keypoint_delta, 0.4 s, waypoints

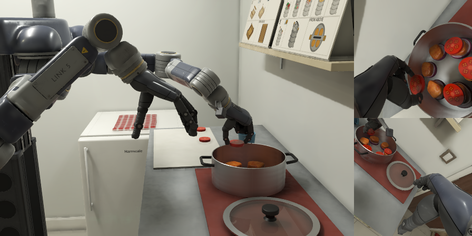R -34 219 738, 0 100 0, 98 0 22, 96, tips 15 -12 123, 21 106 124, 4 106 125, -13 107 122, -28 104 102. L 183 361 1092, -4 94 35, -99 0 -11, 28, tips 15 -16 124, 15 -75 125, 6 -44 69, -10 -41 61, -22 -40 55. Base. Camera 490, -1 25 97, 100 2 0

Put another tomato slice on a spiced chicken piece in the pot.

R500500500t500500500 L497534509515500502485500498t501497500i500504500m500500500r500500501l500500500 B500500500
